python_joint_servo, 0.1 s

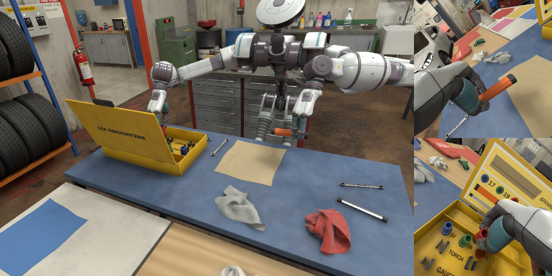R joints 89 60 -43 105 60 -80 31, 783 -367 153, -1 0 -100, 100 7 -1, 23, tips 21 35 153, 30 79 154, 6 78 154. L joints 118 62 -79 126 62 -81 63, 674 217 174, 0 0 -100, -100 2 0, 20, tips 22 -35 153, 29 -76 154, 6 -75 154. Torso joints 386. Base. Camera 1564 293 668, -76 -41 -51, -44 89 -7
right.servo_j([1.551, 1.047, -0.752, 1.832, 1.049, -1.393, 0.533])
right.gripper.move(0.023)
right.move_thumb(0.021, 0.035, 0.153)
right.move_index(0.030, 0.079, 0.154)
right.move_middle(0.006, 0.078, 0.154)
left.servo_j([2.064, 1.088, -1.374, 2.202, 1.075, -1.407, 1.102])
left.gripper.move(0.020)
left.move_thumb(0.022, -0.035, 0.153)
left.move_index(0.029, -0.076, 0.154)
left.move_middle(0.006, -0.075, 0.154)
torso.move(0.386)
base.move(0.000, 0.000, 0.000)

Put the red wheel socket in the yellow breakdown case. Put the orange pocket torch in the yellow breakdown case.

right.servo_j([1.512, 1.099, -0.734, 1.790, 1.084, -1.331, 0.463])
right.gripper.move(0.009)
right.move_thumb(0.022, 0.050, 0.150)
right.move_index(0.029, 0.072, 0.152)
right.move_middle(0.006, 0.071, 0.151)
left.servo_j([2.076, 0.999, -1.391, 2.157, 1.058, -1.424, 1.135])
left.gripper.move(0.005)
left.move_thumb(0.024, -0.058, 0.146)
left.move_index(0.029, -0.062, 0.149)
left.move_middle(0.006, -0.066, 0.151)
torso.move(0.389)
